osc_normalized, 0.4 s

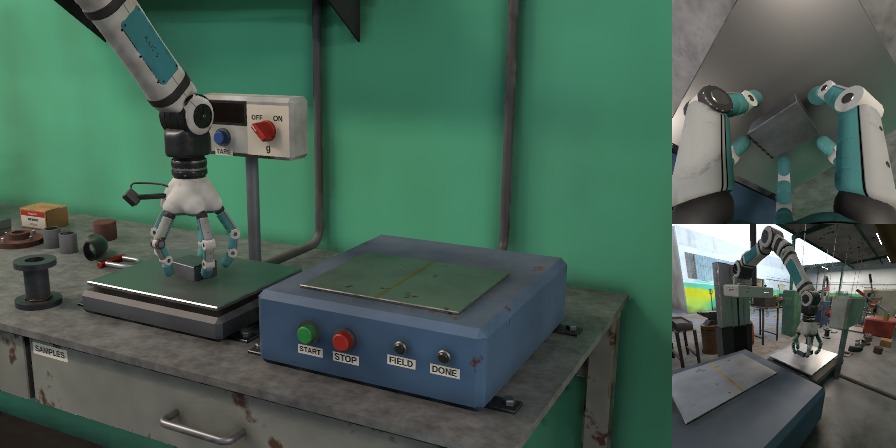R 677 -58 79, 0 0 -100, 98 -19 0, 90, tips 0 -53 146, 54 -17 146, 31 43 146, -31 43 146, -51 -17 146. Camera -363 -956 465, 84 49 -23, 51 -86 -1

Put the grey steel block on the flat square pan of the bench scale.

[-0.098, -0.004, 0.382, 0.000, 0.000, 0.000, -0.14, 0.000, 0.000, 0.000, -0.009, 0.002, 0.000, 0.000, 0.000, 0.000, 0.000, 0.000, 0.000, 0.000, 0.000, 0.000]
